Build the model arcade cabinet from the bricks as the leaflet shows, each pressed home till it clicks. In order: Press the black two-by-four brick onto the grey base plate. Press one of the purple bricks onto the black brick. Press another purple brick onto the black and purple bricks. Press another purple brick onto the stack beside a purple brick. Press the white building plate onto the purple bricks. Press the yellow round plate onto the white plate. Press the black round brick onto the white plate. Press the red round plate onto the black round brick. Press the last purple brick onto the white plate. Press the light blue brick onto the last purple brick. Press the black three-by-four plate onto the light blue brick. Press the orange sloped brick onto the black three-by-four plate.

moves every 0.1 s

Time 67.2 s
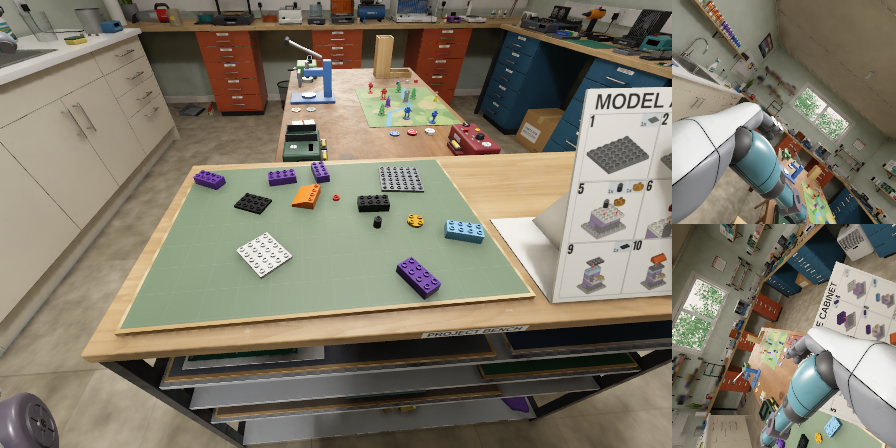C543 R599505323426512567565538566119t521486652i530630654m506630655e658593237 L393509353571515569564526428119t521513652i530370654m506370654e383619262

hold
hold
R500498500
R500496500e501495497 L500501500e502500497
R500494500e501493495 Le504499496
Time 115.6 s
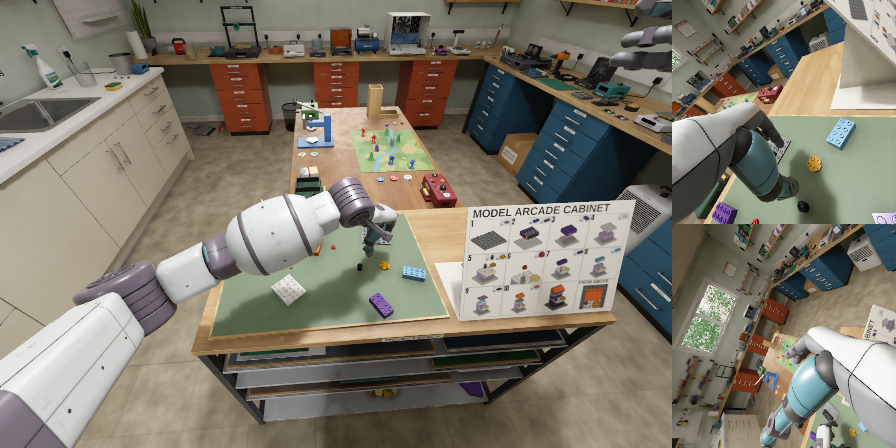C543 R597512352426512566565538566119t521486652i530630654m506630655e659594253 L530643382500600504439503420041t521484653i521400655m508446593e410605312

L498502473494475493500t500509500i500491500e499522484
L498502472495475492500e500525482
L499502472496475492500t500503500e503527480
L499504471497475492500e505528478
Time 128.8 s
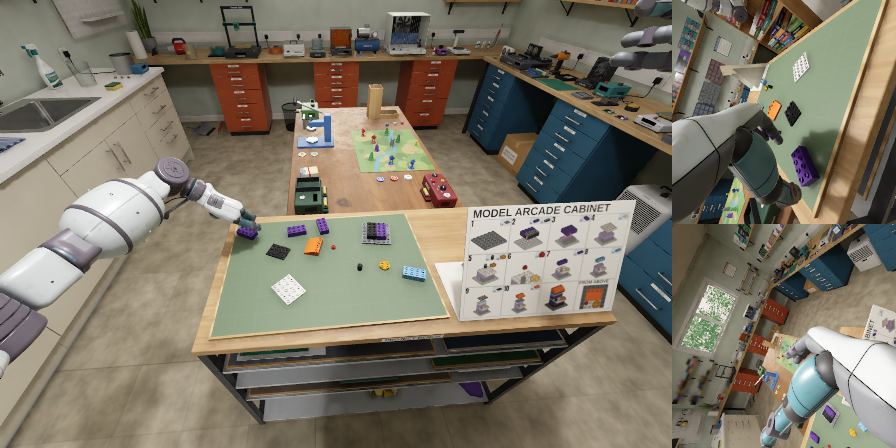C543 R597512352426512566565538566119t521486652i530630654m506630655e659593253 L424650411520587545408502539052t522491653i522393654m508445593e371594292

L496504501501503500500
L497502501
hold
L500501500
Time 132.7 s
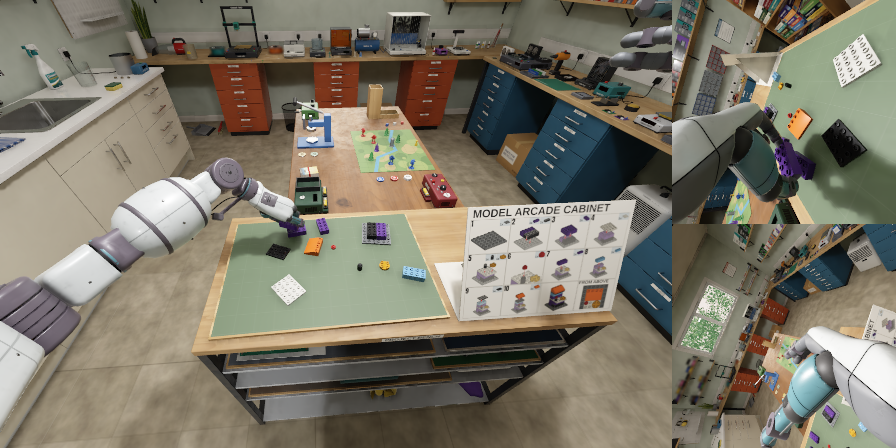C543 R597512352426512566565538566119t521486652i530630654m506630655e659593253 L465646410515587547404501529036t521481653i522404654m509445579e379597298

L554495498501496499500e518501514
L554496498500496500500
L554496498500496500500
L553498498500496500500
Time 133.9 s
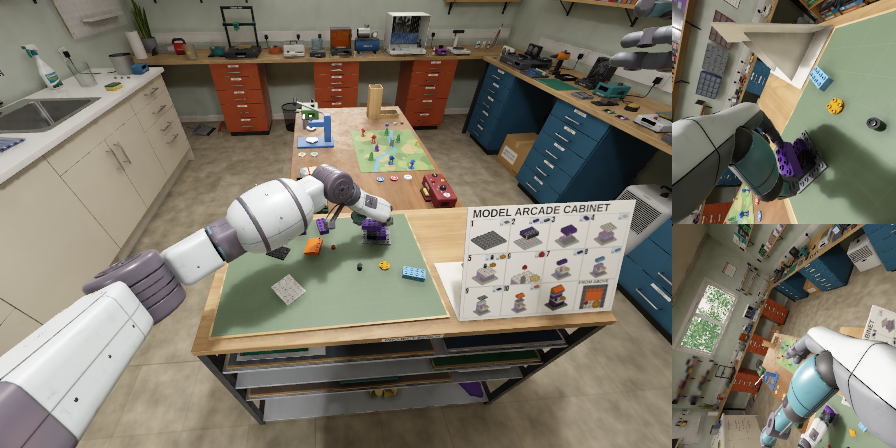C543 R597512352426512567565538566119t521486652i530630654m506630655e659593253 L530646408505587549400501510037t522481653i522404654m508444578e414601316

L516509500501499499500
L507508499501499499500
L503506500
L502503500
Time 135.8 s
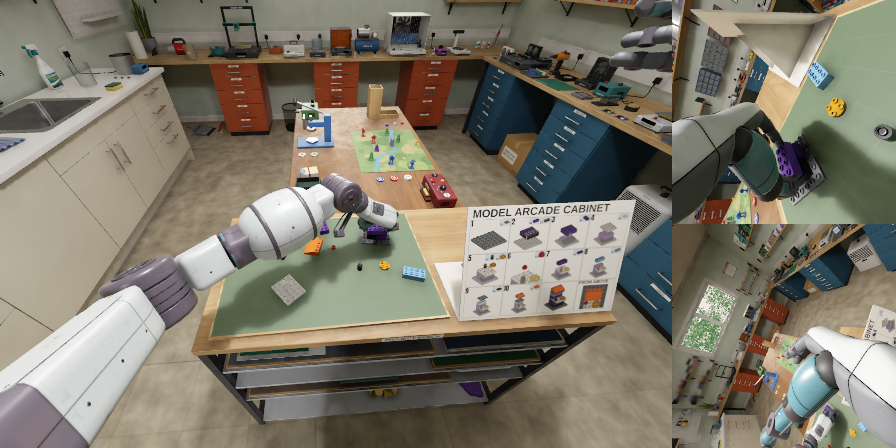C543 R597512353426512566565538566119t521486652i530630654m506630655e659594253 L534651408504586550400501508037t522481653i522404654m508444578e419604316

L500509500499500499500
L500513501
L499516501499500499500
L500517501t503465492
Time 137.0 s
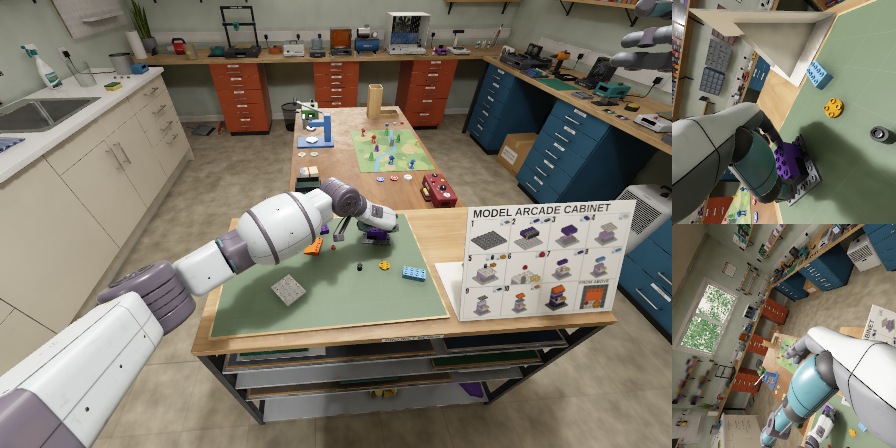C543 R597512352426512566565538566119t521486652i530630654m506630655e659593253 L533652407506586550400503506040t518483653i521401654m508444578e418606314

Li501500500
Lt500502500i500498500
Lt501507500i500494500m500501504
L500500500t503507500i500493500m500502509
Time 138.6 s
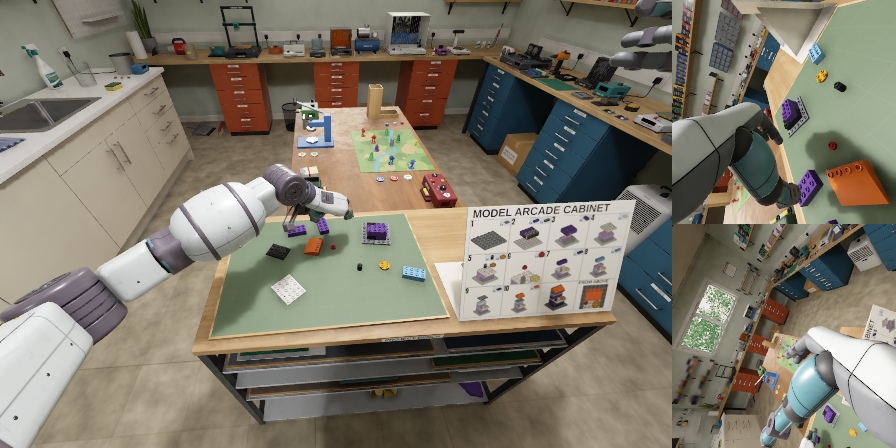C543 R597512352426512566565538566119t521486652i530630654m506630655e659594253 L493643411496586550401502488052t521491653i521393654m508446593e392601305

L446507505500494501500
L448509505500494500500e473495483
L456510505499494500500
L465511504499495500500
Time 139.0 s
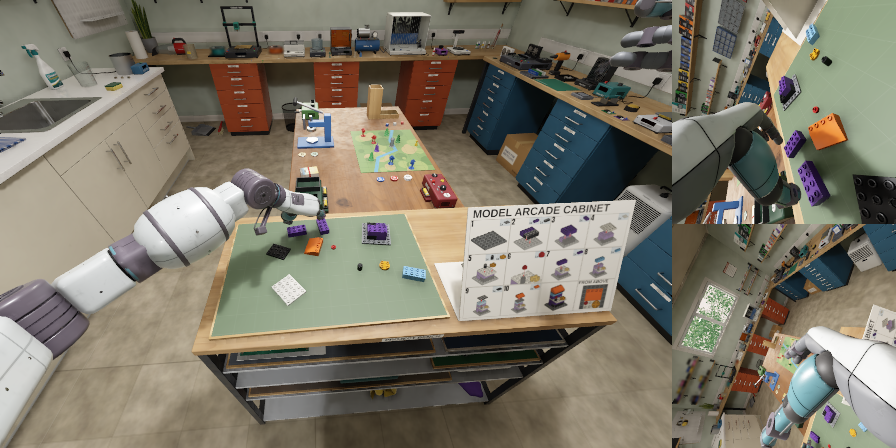C543 R597512353426512566565538566119t521486652i530630654m506630655e659594253 L474646413492587549402502480052t521491653i521393654m508446593e381599298

L477512502500496501500
L486510501
L493507501
L496505501500499500500
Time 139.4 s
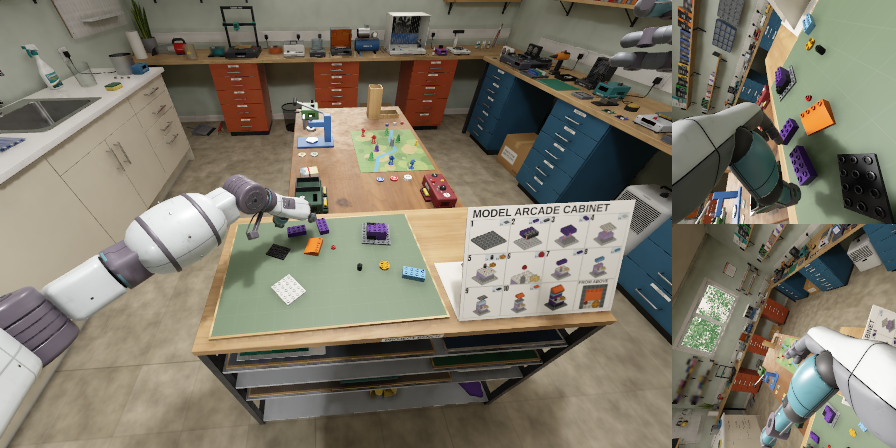C543 R597512353426512566565538566119t521486652i530630654m506630655e659594253 L467650413489586549403501477052t521491653i521393654m508446593e378600295

L498503500
L499502500
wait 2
L500500500
hold
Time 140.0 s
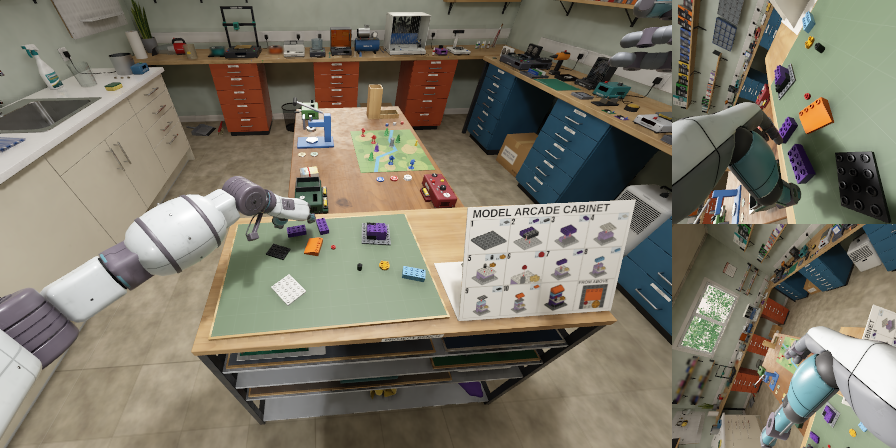C543 R597512353426512566565538566119t521486652i530630654m506630655e659594253 L466651413489587549403501476052t521491653i521393654m508446593e378601295

hold
L500507500
L501513500
L501516500
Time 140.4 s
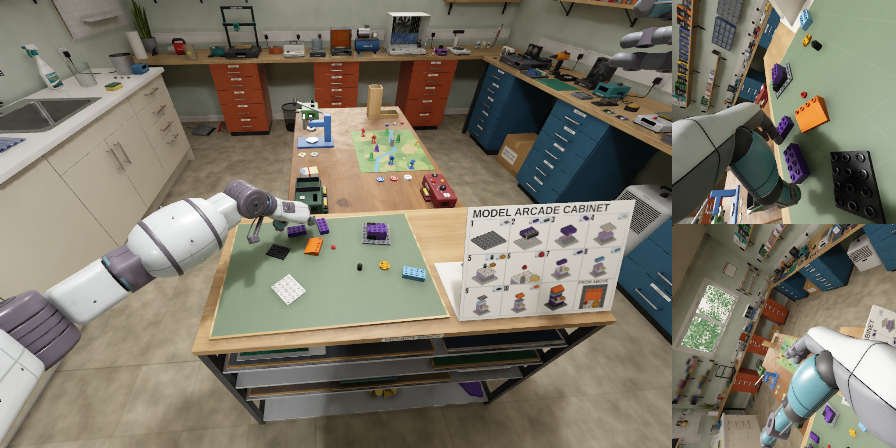C543 R597512353426512566565538566119t521486652i530630654m506630655e659594253 L466654413489587549403501476052t521491653i521393654m508446593e378602294

L501513500t500496500i500503500
L500509500t500493500i500506500
L500506500t500493500
L500502500t500494500i500506500
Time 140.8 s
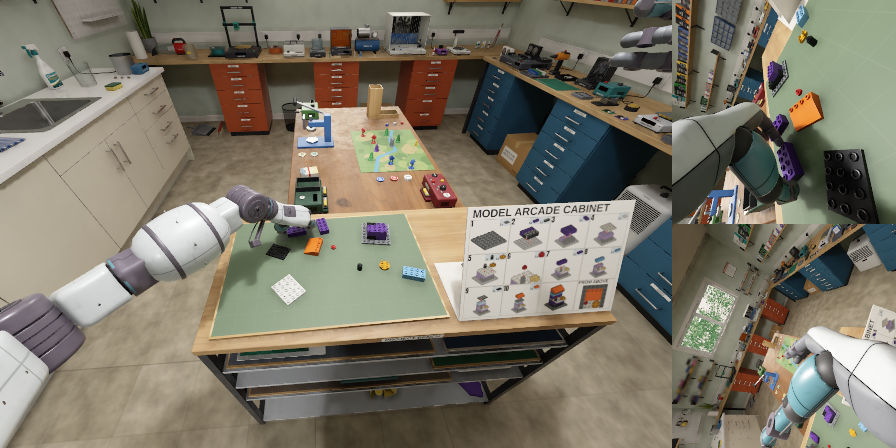C543 R597512353426512566565538566119t521486652i530630654m506630655e659594253 L466658414489587549403501476043t521485653i521398654m508446593e379603294

Li500505500
Lt500496500i500505500
Lt500501500i500500501
Lt501488499i502511499m500500498
Lt502475497i503524496m500501496
Lt503466493i505534492
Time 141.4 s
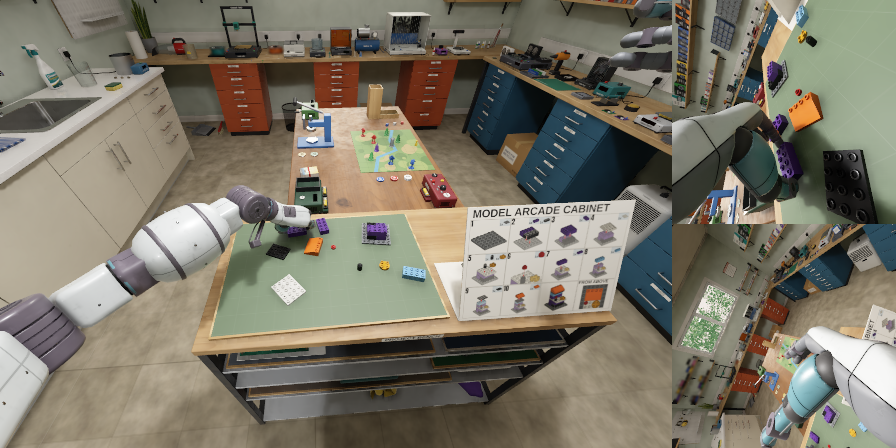C543 R597512353426512566565538566119t521486652i530630654m506630655e659594253 L466658413489587549403501476037t521482653i522403654m508446591e379603294

Li504532493m500500496
L500499500t503465492i505534492m500500496
L501493500m500500496
L503486500m500500496
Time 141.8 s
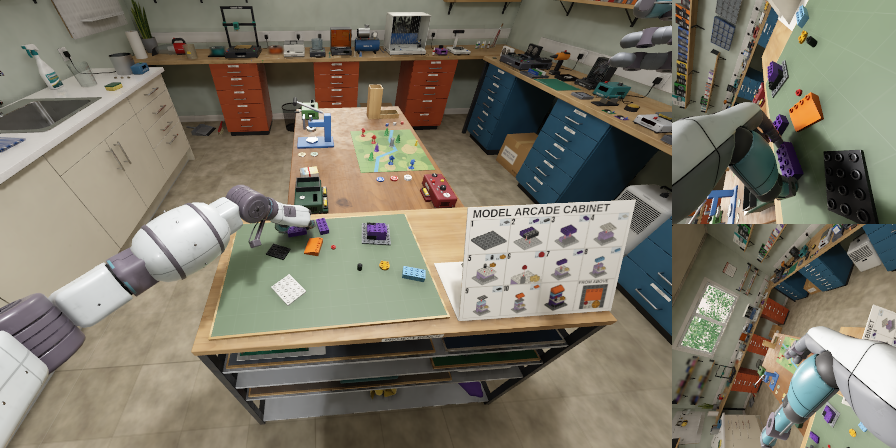C543 R597512353426512566565538566119t521486652i530630654m506630655e659594253 L466657413489587549403501476035t521480653i522403654m509446586e379603294

L514480501500502501500
L528479501500504501500m500500496
L541480502500506500500
L546483502499506500500m500499497
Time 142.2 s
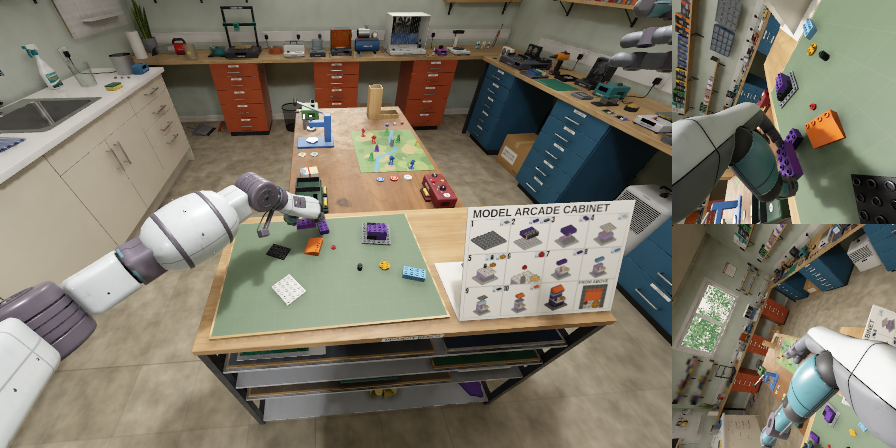C543 R597512353426512566565538566119t521486652i530630654m506630655e659594253 L477648414491586550402501481035t521480653i522403654m509446581e384601300

L549487502499506500500e526495523
L549489503500507500500
L549491503500507500500t504465492m500499499
L550492503500507499500
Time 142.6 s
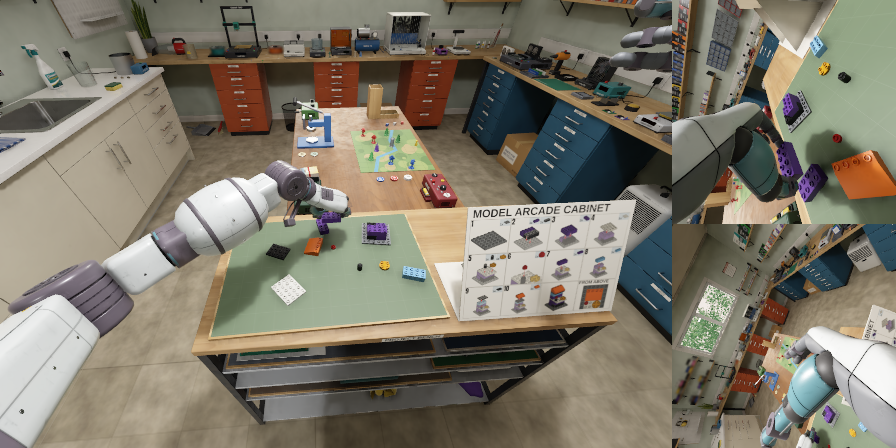C543 R597512352426512566565538566119t521486652i530630654m506630655e659593253 L498643415496587550400500491036t521480653i522403654m509445580e396599309

L551495502500506499500
L551497502500506500500
L550499503501507500500
L547503503501507500500
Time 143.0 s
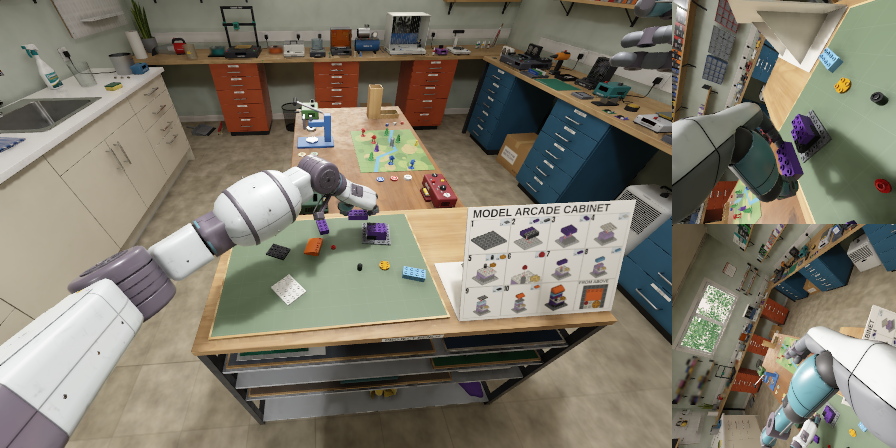C543 R597512352426512567565538566119t521486652i530630654m506630655e659593253 L518642416500587550400501499036t521480653i522403654m508444579e412599317

L539508502500505500500
L530510501500504500500e525500507
L517512501e514501503
L506512500501501499500
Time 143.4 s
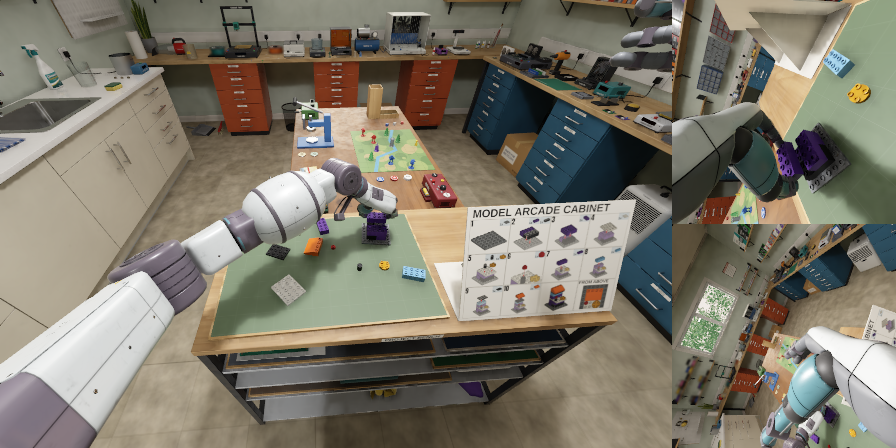C543 R597512352426512567565538566119t521486652i530630654m506630655e659593253 L533645417504587550400500507036t521480653i522403654m508444579e423599320

L501509500500501499500
L500506500
hold
L501503500
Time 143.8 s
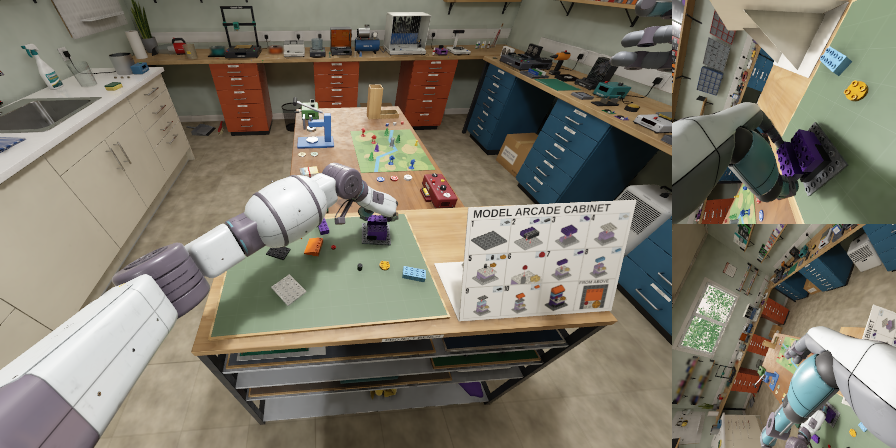C543 R597512352426512566565538566119t521486652i530630654m506630655e659593253 L534649417505587550400501508036t521480653i522403654m509444579e425601319

hold
hold
hold
hold
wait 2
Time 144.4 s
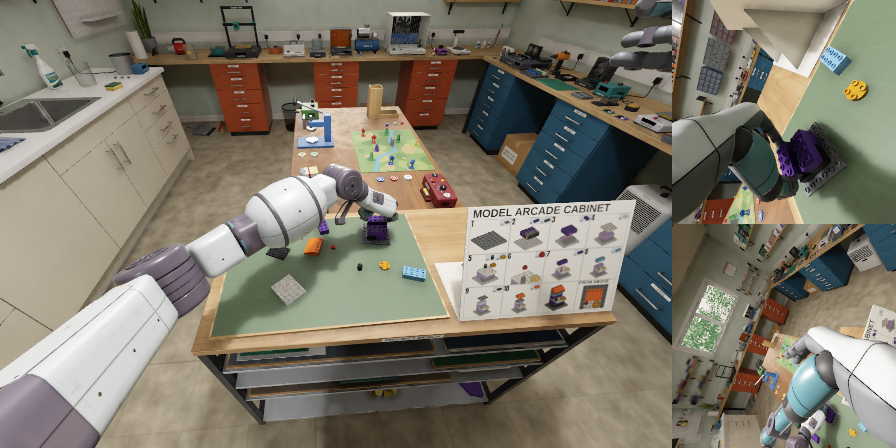C543 R597512352426512566565538566119t521486652i530630654m506630655e659593253 L535649417505587550400501508036t521480653i522403654m508444579e425601319

L499501498
L498501496
L498501496500499500500
L499502497
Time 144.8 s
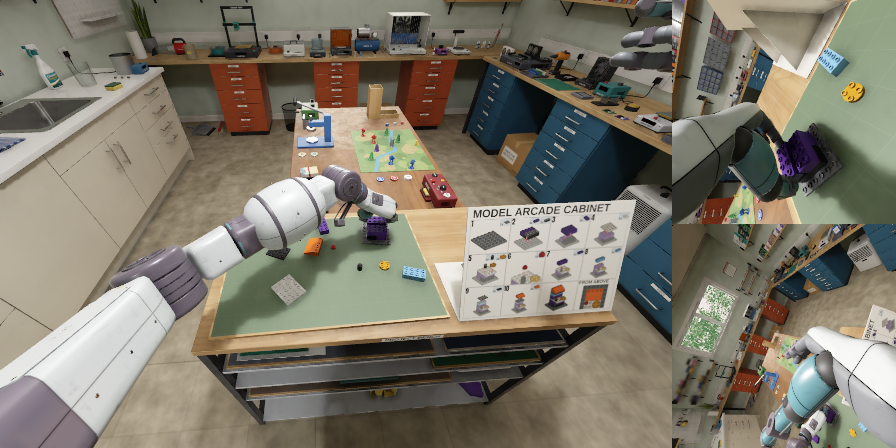C543 R597512352426512566565538566119t521486652i530630654m506630655e659593253 L534649416505587550400501507036t521480653i522403654m509444579e423601319

Lt505465492i504534492
L500503499
L500503500
L500504500
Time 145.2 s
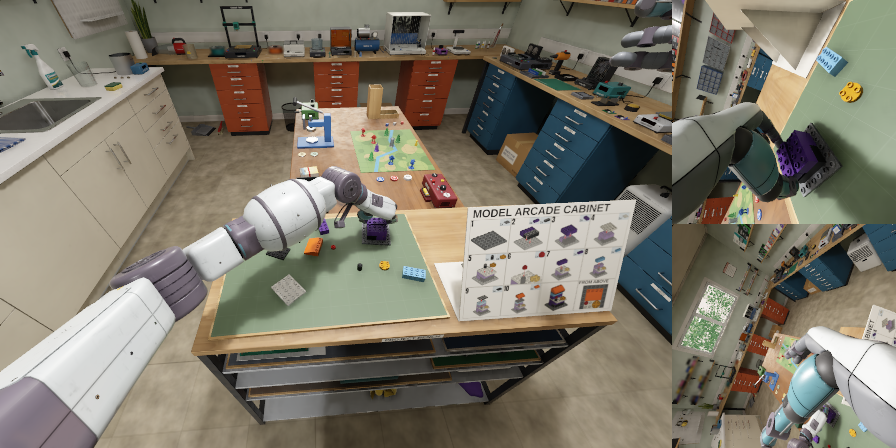C543 R597512352426512566565538566119t521486652i530630654m506630655e659593253 L534650416504587550400501507036t522480653i522403654m509444579e423602318

L500505500
L500507500
L500509500500500499500
L500513500
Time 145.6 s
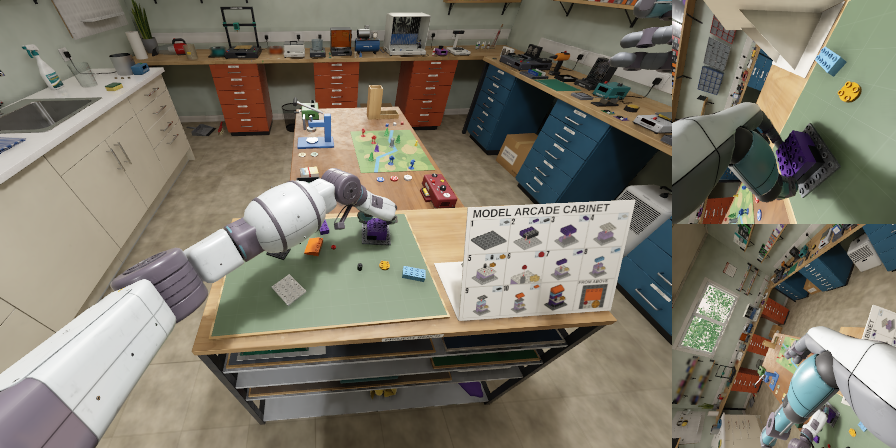C543 R597512353426512566565538566119t521486652i530630654m506630655e659594253 L534651416505586550400502507036t521480653i521403654m508444579e424603318

L500516501499500499500
L500517502
Lt504465492
hold
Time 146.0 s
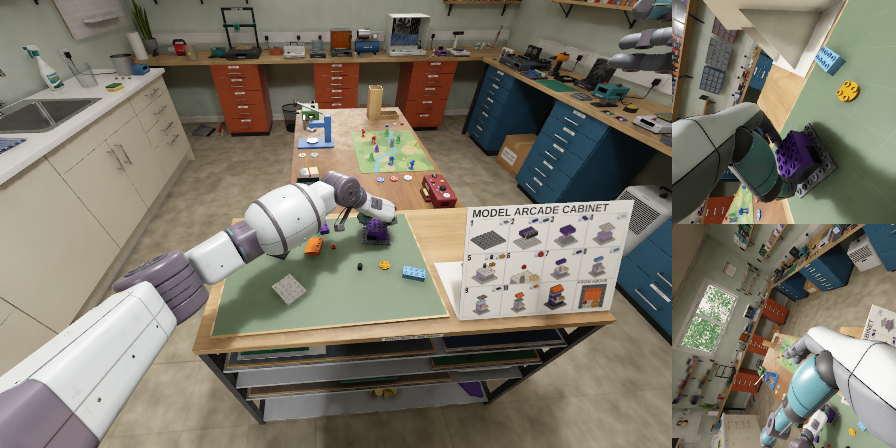C543 R597512353426512566565538566119t521486652i530630654m506630655e659594254 L534652417506586550400503506036t519480653i521403654m509444579e424604319

L500515502
hold
L500514502499501500500t504474495i504526495
L500511501t501491499i501509499
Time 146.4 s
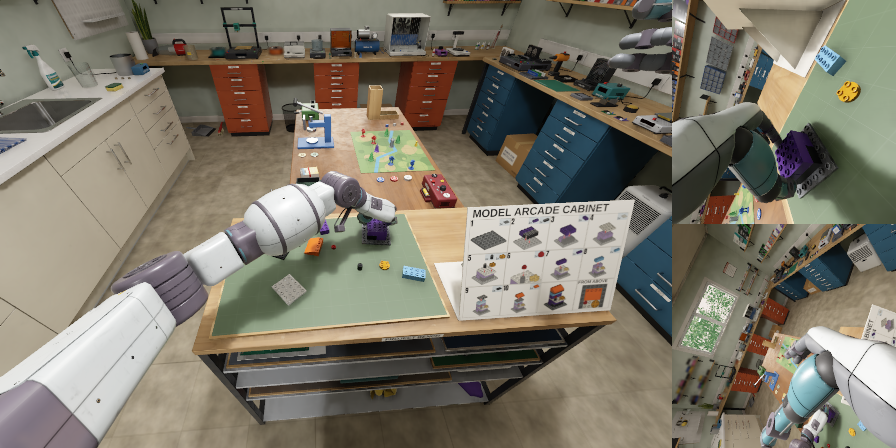C543 R597512353426512566565538566119t521486652i530630654m506630655e659594254 L534652416506586551400503506036t518481652i521403654m508444579e424604318

L499506501t501500500i500499500
L499502501500500501500t501501500
L500496501
L500494500t500501500i500501500
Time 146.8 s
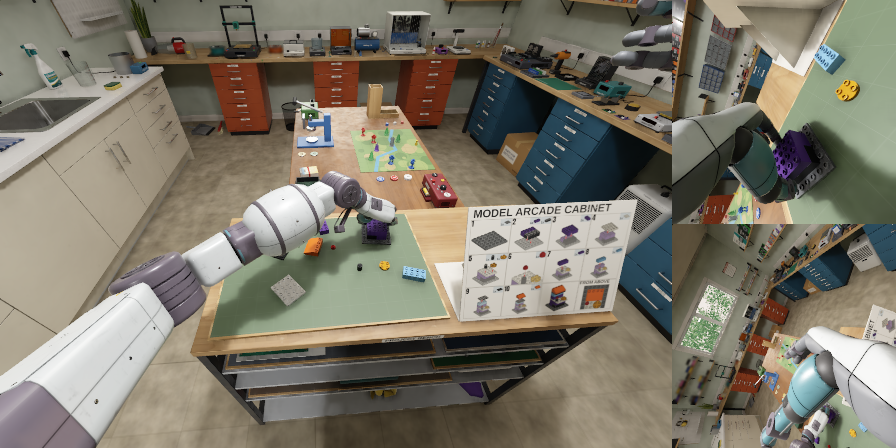C543 R597512352426512566565538566119t521486652i530630654m506630655e659593252 L534652415505586550400502506040t518483652i521401654m508444579e422604316

Lt500502500i500498500
Lt501507500i500494500m500501504
L500501500t502508500i500492500m500501508
Lt502504500i500496500m500502509
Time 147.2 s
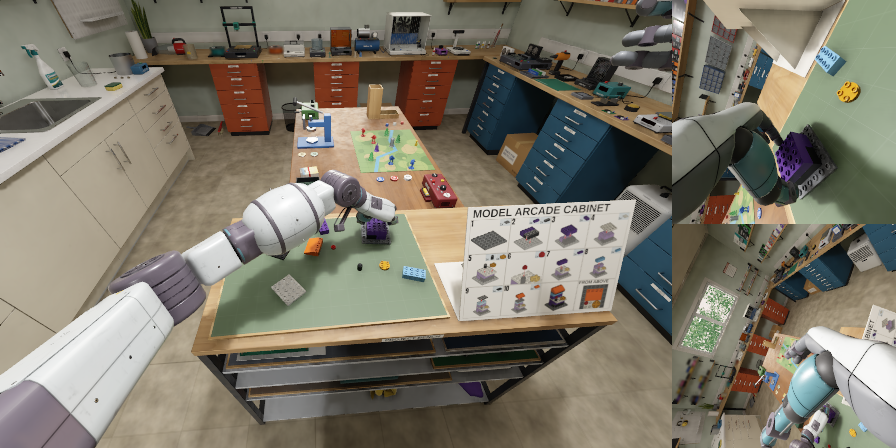C543 R597512352426512566565538566119t521486652i530630654m506630655e659593253 L534652415505586551400502506047t519488652i521395654m509445583e423604317

Li501500500m500500508
Lt501499501m500500506
hold
Li500501500
Lm500500501
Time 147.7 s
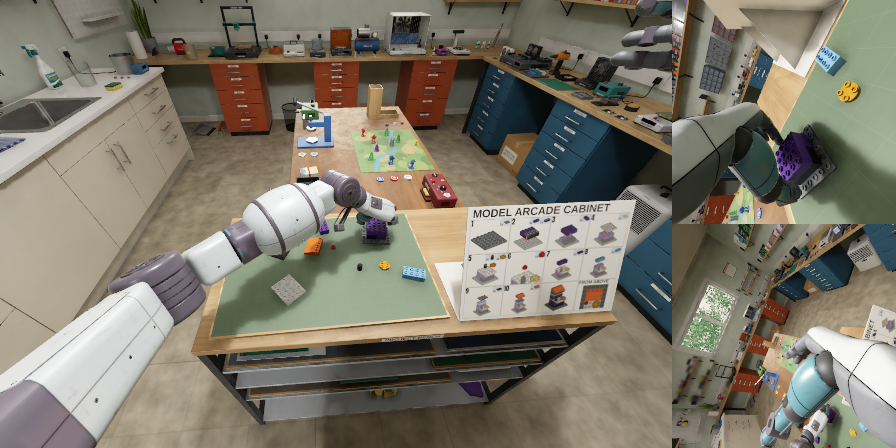C543 R597512352426512566565538566119t521486652i530630654m506630655e659593253 L533652415505586551400502506048t521489653i522395654m508446592e423604317

L500502500
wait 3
Li500499501
Lt500506501i499492501
Lt500515500i499484500
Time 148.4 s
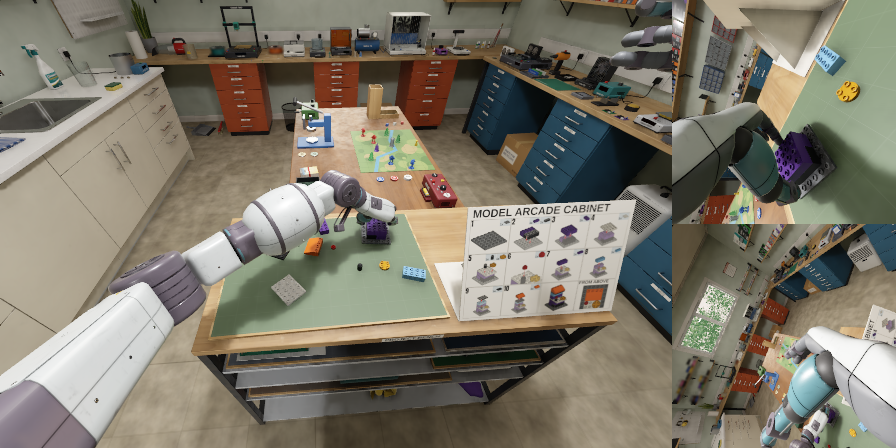C543 R597512352426512566565538566119t521486652i530630654m506630655e659593253 L533652415505586551400502506050t521490654i521393655m508446593e423604317

Lt500521499i500479498
Lt501519498
Li501491498
hold
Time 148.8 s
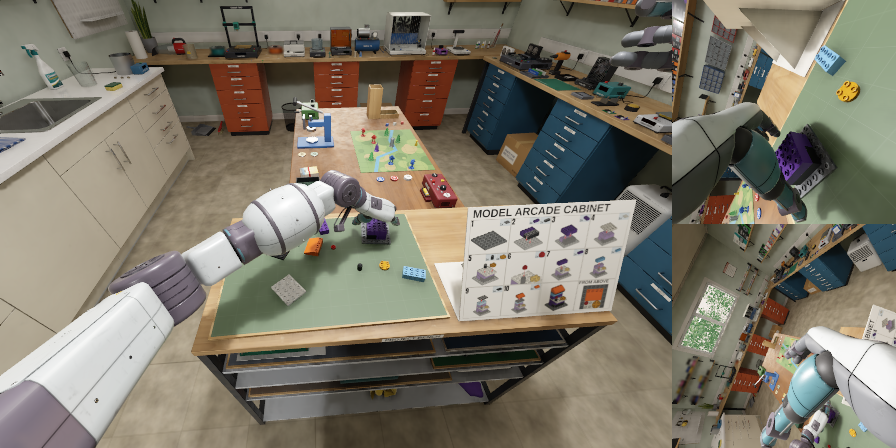C543 R597512352426512566565538566119t521486652i530630654m506630655e659593253 L533652415505586551400502506083t522513652i521372653m508446593e423604317

hold
hold
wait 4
L498492497499499500500t500492502i500509502
L494485494498497500500t500489502i500513502
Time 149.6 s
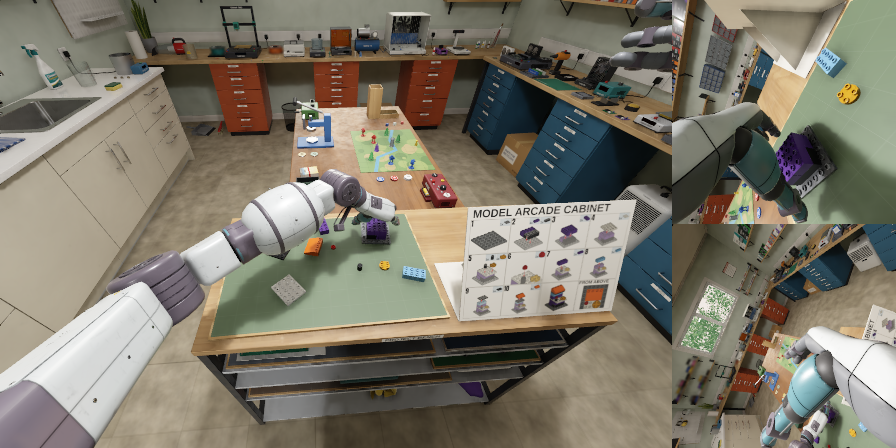C543 R597512352426512566565538566119t521486652i530630654m506630655e659593253 L533651415505586550400502505083t522512652i522373653m508446593e422603317

L483483485496493500500t500486501i500514501
L472487475493489500500t500489500i500512500
L464491469491487499500t500491500i500510500
L462494467491486499500t499491499i499510497e460503481
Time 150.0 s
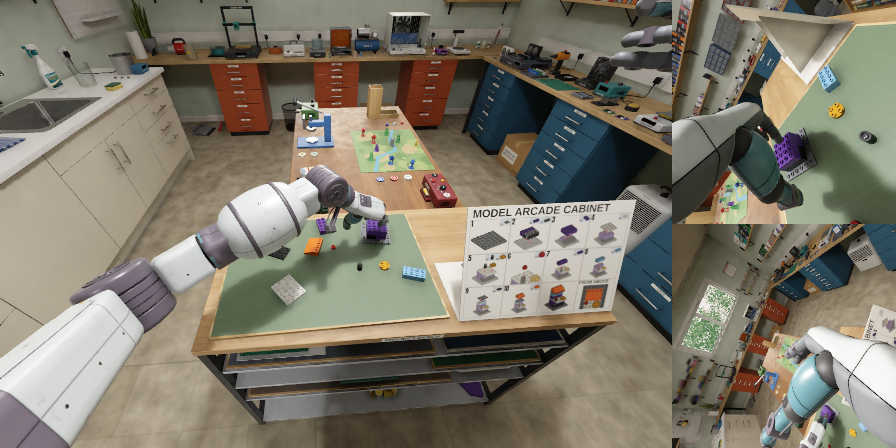C543 R597512352426512566565538566119t521486652i530630654m506630655e659594253 L520645403498591541401503488056t522496654i522392655m508446593e410604313

L461498465491486499500t499491499i500511491
L461499466491487499500t500491494i500506493
L461502466491487498500t502490488i502504492
L461502466491487498500t500497495i501502495
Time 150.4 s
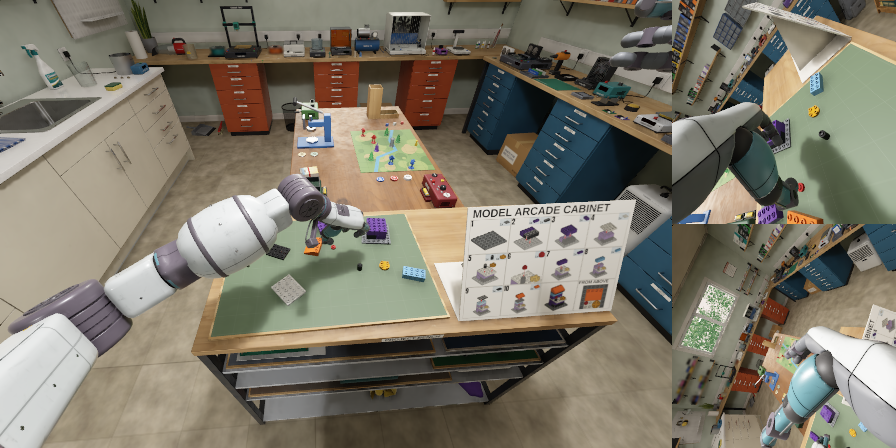C543 R597512352426512566565538566119t521486652i530630654m506630655e659594253 L504644388493595529405503468038t523482645i523402645m508446593e393606303

L460503466491487497500
L460503466491487497500t500499497
L460505466491487497500t500497495
L460506467492487496500t501498495
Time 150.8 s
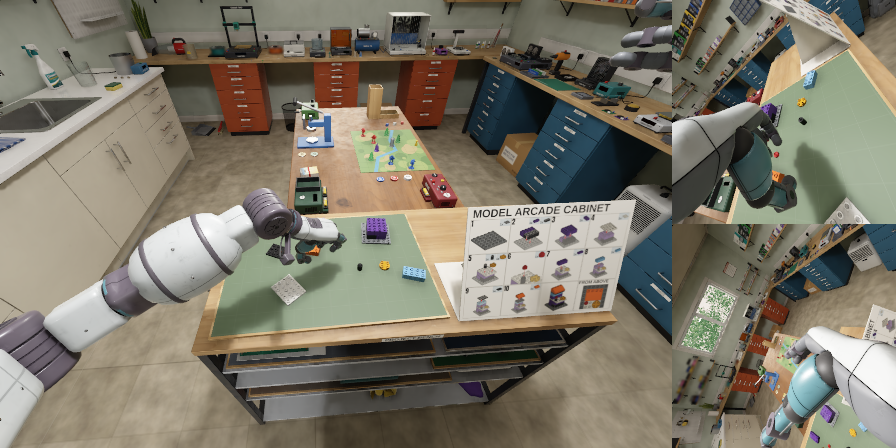C543 R597512352426512566565538566119t521486652i530630654m506630655e659594253 L487646373494598516413503450036t522481642i523403643m508446593e378608289

L461508467492487496500
L463510468492487496500t501500499e467496463
L468511473493488496500
L474511479495490496500
